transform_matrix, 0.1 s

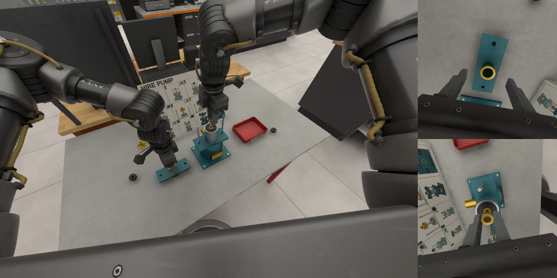R 502 -64 236, 0 0 -100, -91 -41 0, 23. L 414 120 87, 1 -1 -100, 92 40 0, 76. Base. Head -6 53. Camera 124 -8 608, 60 -7 -79, -11 -99 0
right matrix: 0.407 -0.913 -0.002 0.502 -0.913 -0.407 -0.003 -0.064 0.002 0.003 -1.000 0.236; gripper: 0.023
left matrix: -0.399 0.917 0.008 0.414 0.917 0.399 -0.007 0.120 -0.010 0.005 -1.000 0.087; gripper: 0.076
base: 0.000 0.000 0.000
head: -0.111 0.918

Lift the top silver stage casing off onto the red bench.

right matrix: 0.426 -0.905 -0.001 0.503 -0.905 -0.426 -0.004 -0.104 0.003 0.003 -1.000 0.258; gripper: 0.011
left matrix: -0.400 0.916 0.005 0.417 0.916 0.400 -0.003 0.112 -0.005 0.004 -1.000 0.145
